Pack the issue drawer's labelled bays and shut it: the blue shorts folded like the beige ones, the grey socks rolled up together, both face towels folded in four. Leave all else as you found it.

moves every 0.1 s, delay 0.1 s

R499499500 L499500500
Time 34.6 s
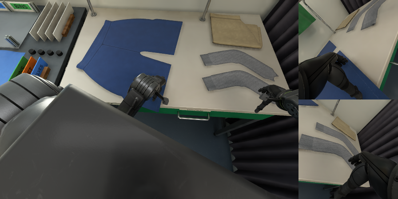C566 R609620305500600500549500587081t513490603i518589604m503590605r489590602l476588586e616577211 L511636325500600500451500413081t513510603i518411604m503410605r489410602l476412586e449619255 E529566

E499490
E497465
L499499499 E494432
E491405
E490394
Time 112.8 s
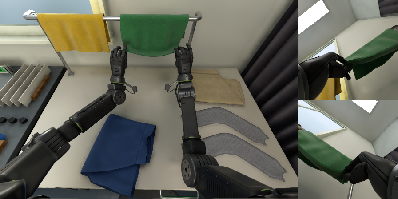C553 R530582381484493598501400493000t513530605i518541605m504539606r490538603l477569592e540615267 L473586382518493598501600507000t518443596i517429608m504467602r490444603l476442592e421602281 E500553

R499490478492499499500 L499494479492500502500
hold
hold
hold
hold
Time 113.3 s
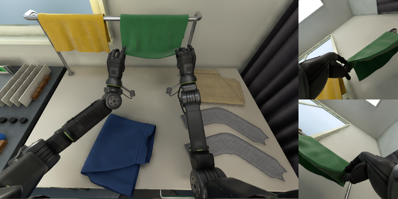C553 R530579374483504599500400504000t513530605i518541605m504539606r490538603l477569592e546619259 L473584375518504598499600496000t518443596i517429608m504467602r490444603l476442592e415604275 E500553

hold
hold
hold
L501499499
L502499500
hold
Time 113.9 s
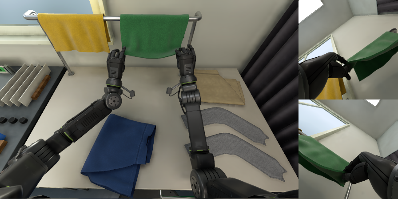C553 R530579374483503599500400503000t513530605i518540605m504539606r490538603l477569592e546619259 L473584375518504598499600496000t518443596i517429608m504467602r490444603l476442592e415604274 E500553

hold
hold
R501492495497499499500 L499493494496502501500
R501485491493497498500 L498487489493503502500
R502479487490496497500 L498481484490504502500
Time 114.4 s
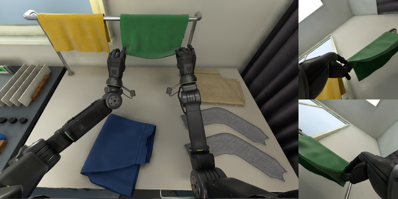C553 R530579374483504598500400504000t513530605i518540605m504539606r490538603l477569592e546619259 L473584375518505598499600495000t518443596i517429608m504467602r490444603l476442592e415604274 E500553

R502477485489495497500 L498479483489505503500
R502476485488495497500m501490494e553493508 L499478483489505503500
R501476486488495497500e559487513 L499478483489505503500
R501476487488495497500e563480517 L499479483489505503500
R502477486489495497500e564473519 L498479484489506503500
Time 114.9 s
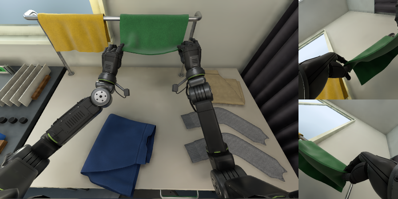C553 R530570369477521595495402520000t513530605i518541605m503539606r490538603l477569592e565618261 L472577369523521595494598480000t518443596i517429608m504467602r490444603l476442592e408603270 E500553

R501477486489495497500e565464522 L498479484489506503500
R501478486489495497500e566455523 L499480484489505503500
R502485490492497498500e550461518 L499486488492503502500
hold
hold
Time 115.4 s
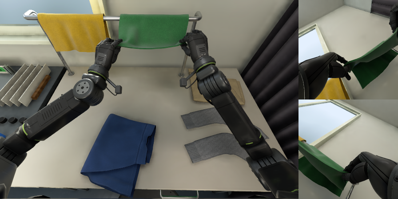C553 R530562364472536589489407534000t513530605i518541605m503539605r490538603l477569592e590604268 L471569363529536589489593466000t518443596i517429608m504468602r490444603l476442592e397592272 E500553

hold
hold
hold
hold
B499500500
B492500500
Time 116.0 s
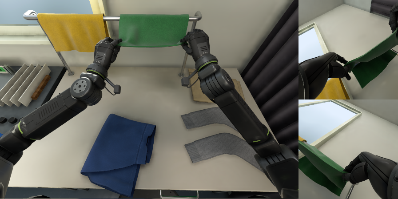C553 R530562363472537589489407535000t513530605i518540605m503539605r490538603l477569592e593602269 L471569362529537588488593465000t518443596i517429608m504468602r490444603l476442592e396591272 E500553

B480500500
R500497495500500500500 B466500501
B454500501
B446500501
B442500501
